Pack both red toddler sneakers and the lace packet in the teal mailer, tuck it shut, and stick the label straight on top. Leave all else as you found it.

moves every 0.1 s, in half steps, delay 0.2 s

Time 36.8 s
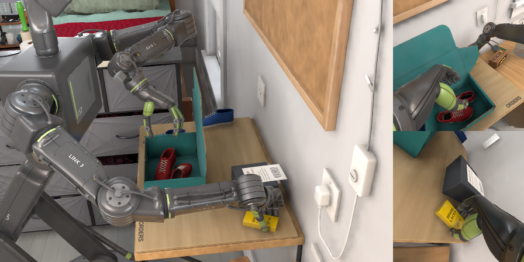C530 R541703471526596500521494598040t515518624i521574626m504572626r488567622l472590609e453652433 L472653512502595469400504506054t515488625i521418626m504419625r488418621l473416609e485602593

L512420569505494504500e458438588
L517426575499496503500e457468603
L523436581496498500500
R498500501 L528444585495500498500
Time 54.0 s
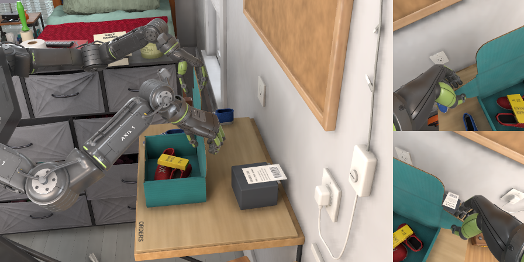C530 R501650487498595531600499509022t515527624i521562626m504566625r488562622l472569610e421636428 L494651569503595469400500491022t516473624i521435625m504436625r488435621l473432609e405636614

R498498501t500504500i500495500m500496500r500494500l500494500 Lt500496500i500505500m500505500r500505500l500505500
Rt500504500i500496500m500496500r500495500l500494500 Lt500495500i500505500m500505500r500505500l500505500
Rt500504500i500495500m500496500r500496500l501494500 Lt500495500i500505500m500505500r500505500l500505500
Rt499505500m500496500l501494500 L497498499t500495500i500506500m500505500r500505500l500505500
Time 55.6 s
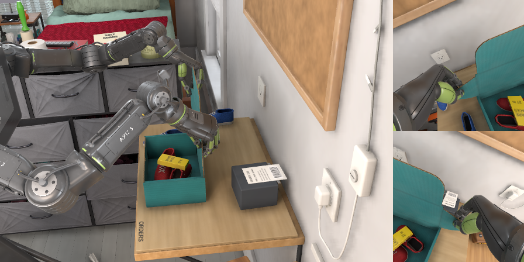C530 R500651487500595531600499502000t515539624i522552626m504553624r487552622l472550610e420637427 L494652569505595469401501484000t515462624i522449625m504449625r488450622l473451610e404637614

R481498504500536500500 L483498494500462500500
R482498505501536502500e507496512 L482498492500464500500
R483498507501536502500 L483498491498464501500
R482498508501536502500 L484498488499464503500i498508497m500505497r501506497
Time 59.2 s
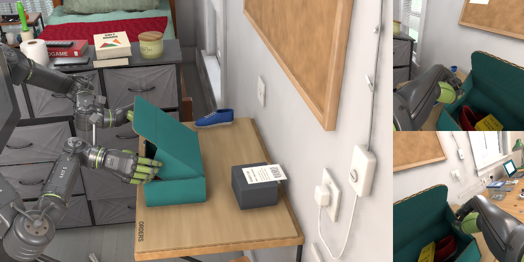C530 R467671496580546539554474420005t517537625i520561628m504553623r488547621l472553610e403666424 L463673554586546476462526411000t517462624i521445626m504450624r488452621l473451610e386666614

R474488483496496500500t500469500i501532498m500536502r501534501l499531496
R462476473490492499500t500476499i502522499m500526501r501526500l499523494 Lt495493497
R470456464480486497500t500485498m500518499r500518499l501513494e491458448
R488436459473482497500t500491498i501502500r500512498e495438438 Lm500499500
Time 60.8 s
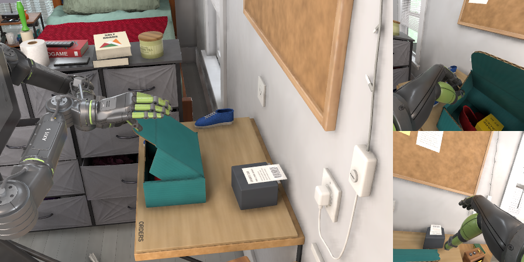C530 R470629492572563529569431478096t515487623i521606624m504606625r488607622l472604602e409631408 L462673554585546476461526412001t516463624i521445626m504450624r488452621l473451610e386666614

R498502609476480498500e549486583
R496508606478482498500e542488582
R490512600479482500500e534488580
R487516590481484499500e526492570
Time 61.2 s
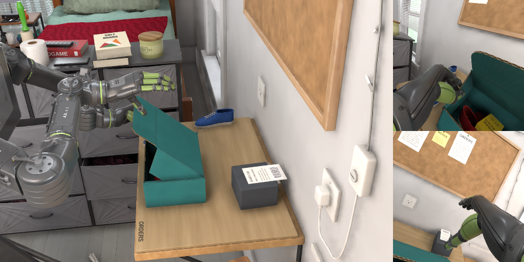C530 R470628515569567525569428503096t515487623i521606624m504606625r488607622l472604602e421628425 L462673554585546476461526412001t516463624i521445626m504450624r488452621l473451610e386666614

R484518564486488499500
R481518536493492499500
R486510512
R494502501500500500500
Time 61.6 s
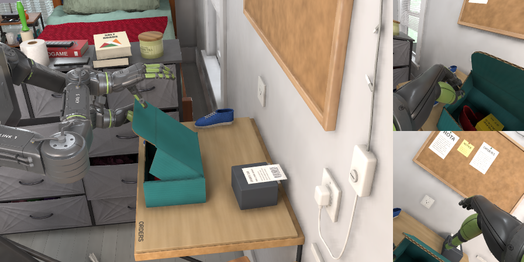C530 R468632534567571523567429521096t515487623i521606624m504606625r488607622l472604602e427626441 L462673554585546476461526412001t516463624i521446626m504450624r488452621l473451610e386666614

hold
hold
hold
hold
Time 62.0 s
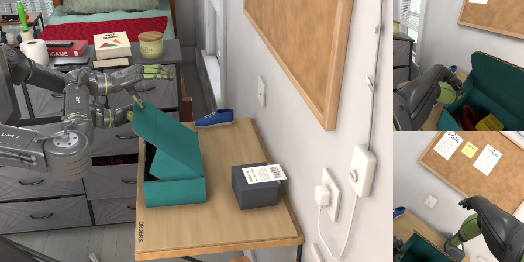C530 R466633536567571523567429523096t515487623i521606624m504606625r488607622l472604602e428627443 L462673554585546476461526412001t516464624i521446626m504450624r488452621l473451610e386666614

R500498496
hold
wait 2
R496502498 L500500500t498496499i500503499
R494506494 L502502499t500499500i500501500
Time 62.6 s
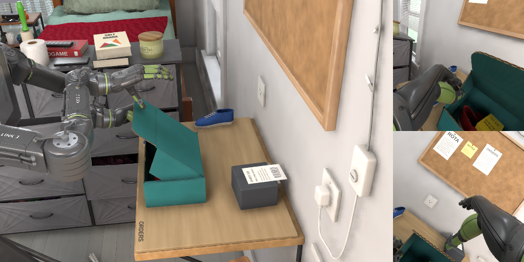C530 R467633536567571523567429523096t515487623i521606624m504606625r488607622l472604602e427627442 L462673554585546476461526412001t516464624i521446626m504450624r488452621l473451610e386666614

R493510495 Lt500502500i500498500m500498500r500498500l500498500
R493510495 L499500498t499504500i500495500m500495500r500495500l500495500
R495510496 L497498499t498510499i500487499m500489500r500488500l500489500
R495508496 L494494501t498521499i500474498m500479501r500478501l500472500
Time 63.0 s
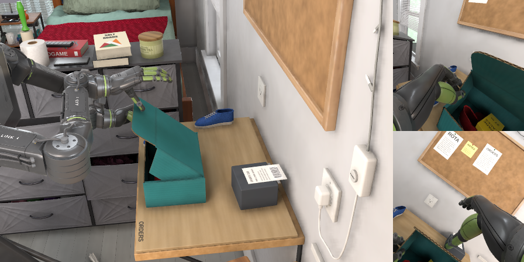C530 R466635535567571523567429523096t515488623i521606624m504606625r488607622l472604602e427628442 L463673554585546476461526412004t517465625i521444626m504448624r488451621l473450609e386666614

R491508496 L490494503t499519500i499481499m500475501r500476501l499473500
R489510497t499498499 L487496505502500499500i500487500m500482501l500485500
R487512498 L472496507508504498500r500489500l500491499
R487512498t499497499 L459496509515510498500i500498500m500497500
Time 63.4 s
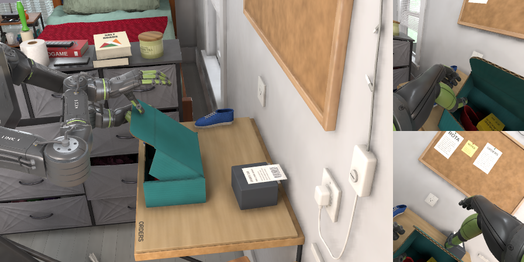C530 R465637535567571523567429523096t516490624i521606624m504606625r488607622l472604602e427629441 L462673555585547476460526412047t515485624i521421625m504424625r488426622l472422610e386666615

R485514497e498504497 L462496522522514499500e474474544
R485514497500498500500t499496499 L471496535529516498500e470458556
R485514497 L486494549533518497500
R485516497 L499492556533518497500
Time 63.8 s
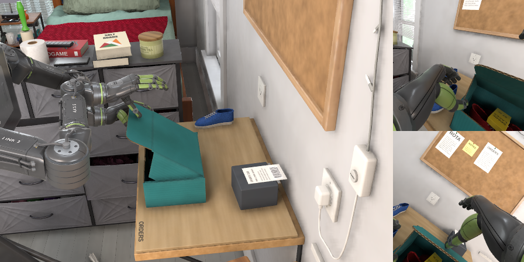C530 R463640534567571523567429523096t515489623i521606624m504606625r488607622l472604602e427631441 L455673557584548475455535418054t515488624i521418625m504419625r488419622l473416609e381663621

R485516497 L507492553533518497500
R486516499t500496499 L509492548533520497500
R487516498 L514490538533520497500
R486518496 L520488528533518497500
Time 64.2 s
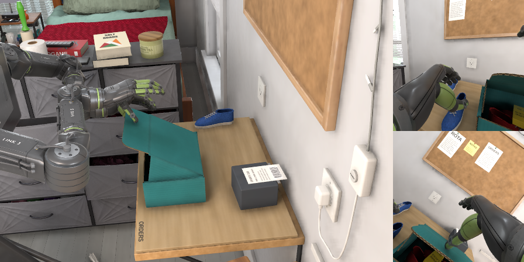C530 R459644534567571524567429523096t514488623i521606624m504606625r488607622l472604602e426633441 L455672570581553477445557438054t515488624i521418625m504419625r488419622l473416609e372652634

R486518496 L526486517533518497500
R488518495t501497499 L531486510533518497500e500468512
R489516497 L534486504533520497500
R489518497 L534486499530520497500
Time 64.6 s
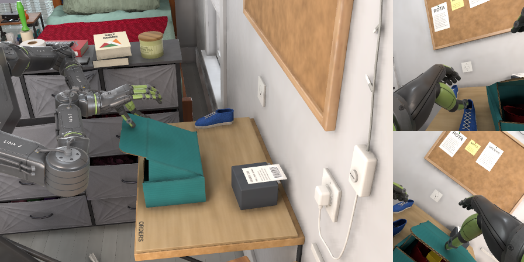C530 R457648534567571524567429523096t514488623i521606624m504606625r488607622l472604602e425636441 L460670576579558479439570463054t515488624i521418625m504419625r488419622l473416609e367644640

R487518498 L532486500530518497500
R487516498 L533486502533518497500
R489518497e498506501 L534486499533520497500
R489520497t501498499 L535486496533520497500
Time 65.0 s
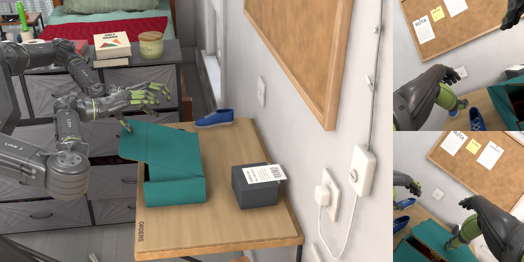C530 R455652534567571524567429523096t515487623i521606624m504606625r488607622l472604602e425639441 L467668577577561482437577489054t515488624i521418625m504419625r488419622l473416609e368639641

R492518498 L535490492532518496500
R492518498t501499499 L533496486530520497500
R492518498t501500500 L532502480530520497500
R489520497t504501500 L532506475530520497500e534488488
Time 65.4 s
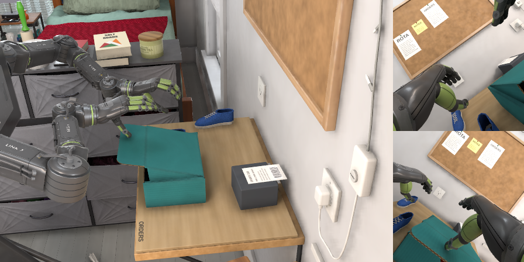C530 R454656534566571524567429523096t515487622i521606624m504606625r488607622l472604602e424641441 L475666577577563486439578514054t515488624i521418625m504419625r488419622l473416609e371635641

R492520498t504501500 L531510473530522497500
R492520498 L531510469530522497500
R495518498t501501500e498504501 L530512467530522497500
R495520498t502501500 L530514467532522496500
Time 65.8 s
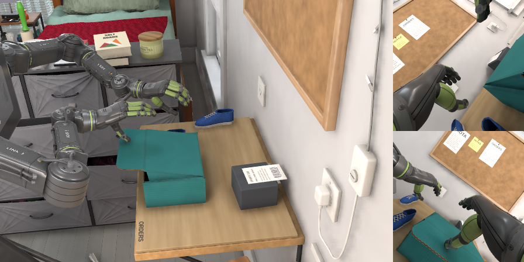C530 R452661534566571524567430523096t517490623i521606624m504606625r488607622l472604602e423644441 L483669572576564489446571545054t515488624i521418625m504419625r488419622l473416609e378633638

R496518498t500501500 L530514467532522496500
R496520498t499501500 L531514466530520497500
R496518498t498500500 L533514465530522497500
R496516498 L534516462531522498500
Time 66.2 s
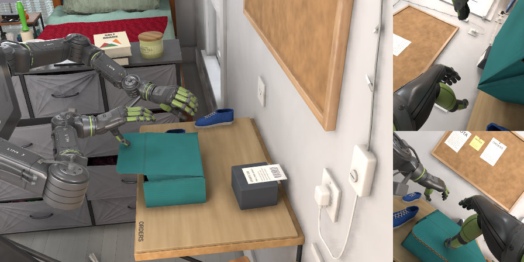C530 R451665534566571524567430523096t518492623i521606624m504606625r488607622l472604602e423646441 L489672566576564491456561565054t515488624i521418625m504419625r488419622l473416609e386632633

R496512498t497500500 L533516461530520497500
R496508498 L535518457530522497500
R496504498 L535520457530522497500
L536522459530522497500
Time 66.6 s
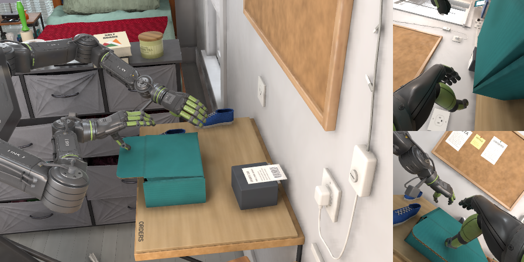C530 R451669534566571524567430523096t517493623i521606624m504606625r488607622l472604602e422648441 L498676557576565494471543586054t515488624i521418625m504419625r488419622l473416609e396630626

L526528465530520497500
L515534473526518497500
Rt498499500 L506528483520514498500
L501522490513510499500
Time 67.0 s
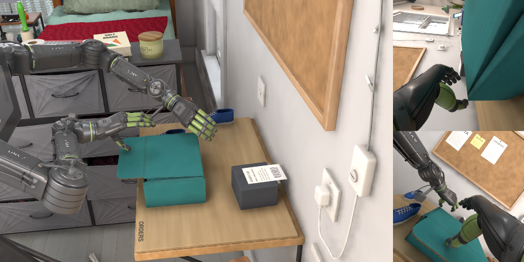C530 R451669534566571524567430523096t516494623i521606624m504606625r488607622l472604602e421649441 L505683550577564496486522597054t515488624i521418625m504419625r488419622l473416609e404632615

L498510497508504498500
L496502498
L496496498500500500500
hold
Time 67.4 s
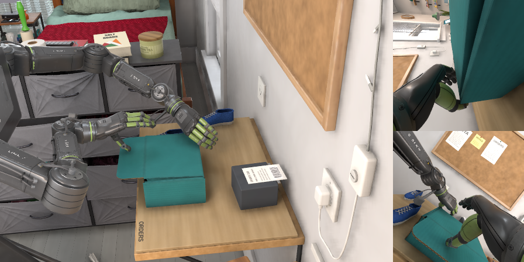C530 R450669534566571524567430523096t515494623i521606624m504606625r488607622l472604602e421649441 L505687548577564497492514599054t515488624i521418625m504419625r488419622l473416609e406635611

Rt500498499 L499496498
hold
hold
hold
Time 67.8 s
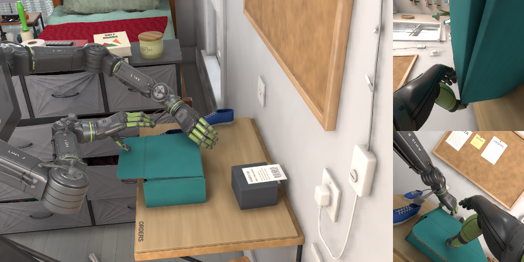C530 R450669534566571524567430523096t515494623i521606624m504606625r488607622l472604602e421649441 L505687548577564497492514599054t515488624i521418625m504419625r488419622l473416609e406635611

Rt500499500
hold
R497504499t501499500 L495498498
R496514498 L492502498
R496524498 L490504499
R499528498e497508499 L487506498
R499534498e496510500
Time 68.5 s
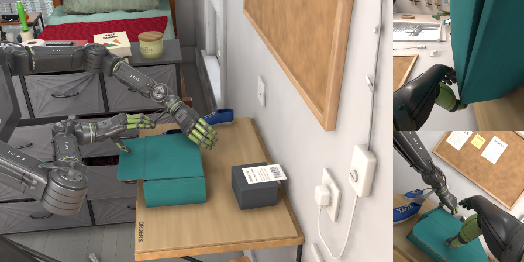C530 R450672533566571524567430523096t516494623i521606624m504606625r488607622l472604602e421649441 L505687548577564497492514599054t515488624i521418625m504419625r488419622l473416609e406634612

R500542500e493516499
R502550499e490520499 Lt504501500
R506552499 Lt505501500
R511550499499500498500t502494499 Lt506501500
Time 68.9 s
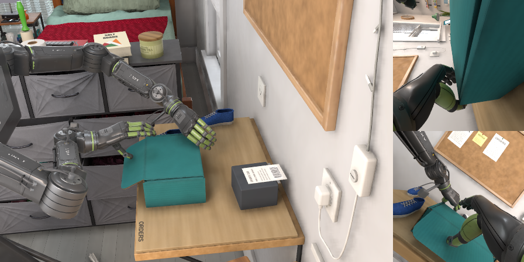C530 R450677533566571524567429523093t515498624i521606624m504606625r488607622l472604602e420652441 L504687548577564497493514599054t512487624i521418625m504419625r488419622l473416609e406634612

R513548499
R518540499 Lt506501500
R520532498 Lt506501500
R515522498t499499500 Lt507501500
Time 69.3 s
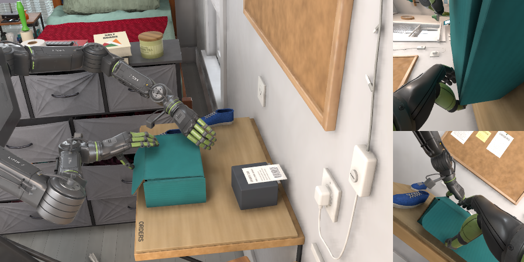C530 R452688534566572523567430524096t517492623i521606624m504606625r488607622l472604602e418656441 L504687548577564497493513599054t513488624i521418625m504419625r488419622l473416609e406634612

R515520498 Lt507501501
hold
Lt508501501
Rt499499500
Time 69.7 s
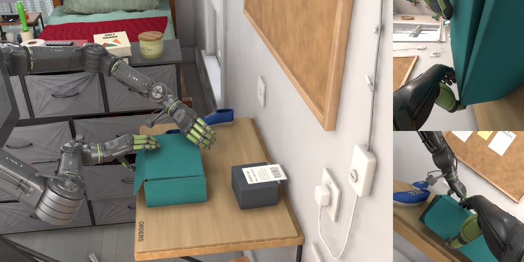C530 R452689534565572524568431524096t517494623i521606624m504606625r488607622l472604602e417657441 L504687548577563497493513599055t513488624i521418625m504419625r488419622l473416609e406635612

Lt508500500
hold
hold
hold
Lt508500500
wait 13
Rt499498500
hold
hold
Lt507501500
hold
hold
hold
hold
hold
hold
hold
hold
hold
hold
hold
Lt507500501
hold
hold
hold
hold
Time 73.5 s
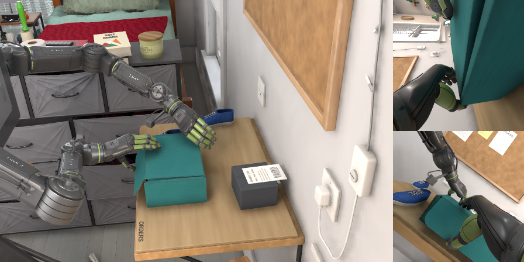C530 R453689534564573524569431524096t516494622i521606624m504606625r488607622l472604602e418656441 L504687548577564497493513599055t515488625i521418625m504419625r488419622l473416609e406635612

hold
Lt507500499
hold
hold
hold
L495508498
Lt506501500
hold
hold
Lt506502501
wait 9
Lt506500499
hold
hold
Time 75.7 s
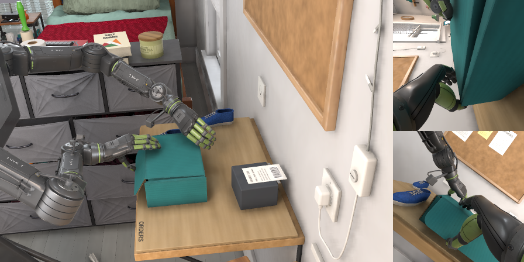C530 R453689534564573524568431524096t516494622i521606624m504606625r488607622l472604602e418656441 L504687548577564497493513599055t515488625i521418625m504419625r488419622l473416609e406635612

Lt502501500i501500500
hold
Lt501502500
Rt498502501i500498501m500498501
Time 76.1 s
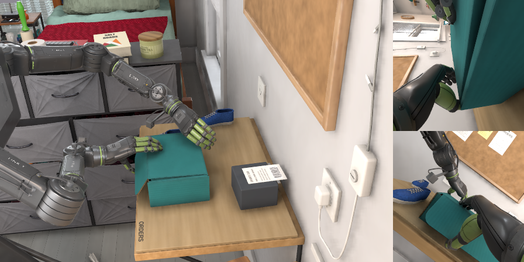C530 R454691534566571524567430524096t516490622i521607624m504608625r488607622l472604602e417657442 L504687548577564497492514599053t518487624i521419625m504419625r488419622l473416609e406634612

Lt501502501
Rm500497501 Lt501502501
Ri500498501 Lt502502501i500500501
hold
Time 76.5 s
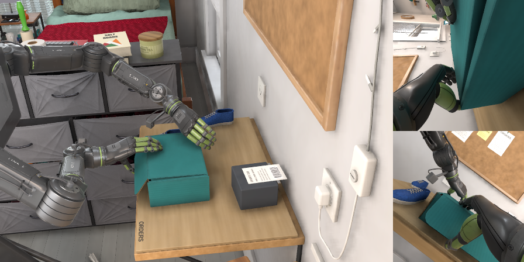C530 R454691534567571524567429524096t516489622i521607624m504608625r488607622l472604602e417658442 L504687548577564497492514599053t516487624i521419625m504419625r488419622l473416609e406634612

Rm501497501 Lt503501500
Ri500497501
hold
Lt504500500
Li501500499
Ri500497501m500496501
Lt505500500
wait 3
Lt505501500
hold
Rm500496500
hold
hold
Rm500495501
Ri500496501 Lt505502500
hold
Li500499500
Ri500495501 Li500499501
Ri500494501 Lt506501501
Rt498504500i500492502m499495501
Ri500489503
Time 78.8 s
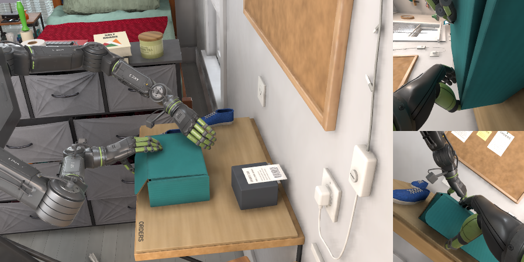C530 R454691534567570524566429523096t515489622i521606624m504607625r488607622l472604602e417658442 L504687548577564497492513599054t515488624i521419625m504419625r488419622l473416609e406634612

Ri500488504 Li500501500
Ri500486504 Lt504501500i500499500
Ri500487503m500496501 Lt501496499i500501499m500501500
Lt501492499i500503499m500502500
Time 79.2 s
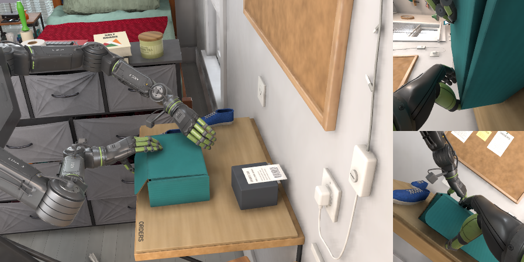C530 R454691534567570524566429523096t515489622i521604625m503606625r488607622l472604602e417658442 L504687548577564497493513599055t515488625i521418626m504419625r488419622l473416609e406634612

Rt498504501 Li500504500
Lt502497500i500503500
Lt502500500i500501500
Rm501497501 Lt502502501m500499500
Rm501498501
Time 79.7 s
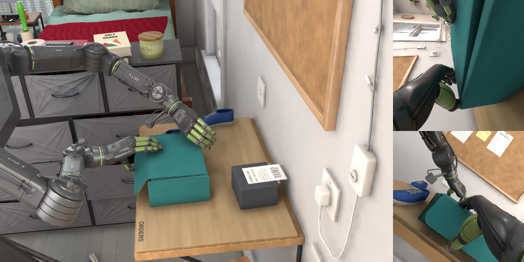C530 R454691534567570524566428523096t515487622i521603625m504605626r488607622l472604602e417658442 L504687548577564497492514599047t513483624i520421625m504420625r488419622l473416609e406634612

Lt502502500i501500500
hold
R501498497499498503500m500498500e506488499 L495504498499500503500i501499500
R498486501499492503500i499488503 L495504498499502510500t503501500
R498470501499490503500 L494504497497504520500
R504458502498494504500m500499500 L491504496498504529500
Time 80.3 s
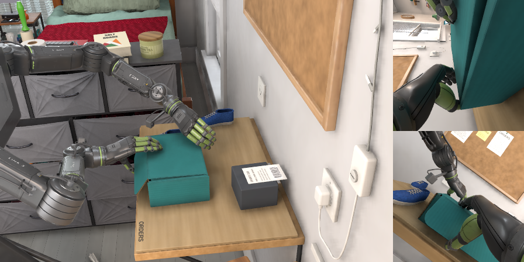C530 R454691534567570525566429524096t516487622i521603625m504605626r488607622l472604602e417657442 L504687548576565497492514599051t512485624i521420625m504420625r488419622l473416609e406634612

R511454503496498505500t497505501m500501500 L489502497498506533500m500499500
R518452504497498506500m500502500e517464497 L487502498497506536500
R523454503497500506500i501493501e518460499 L486502496497506536500
R527456503496500509500i502494501m500501499 L486502496497506536500
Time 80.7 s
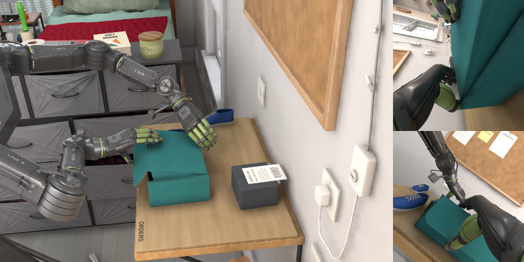C530 R455683534563573526568431527096t516487622i520599626m504605626r488607622l472604602e419652440 L503688548560579494492514599052t513486624i520420625m504419625r488419622l473416609e409631609

R531460506493500513500i501496501 L488502495497506531500
R534462504493500513500i501494502 L489500497498506522500
R535466505493500516500i500495501 L491500496499506514500
R540472505492500518500i500497500 L491498496t500501500
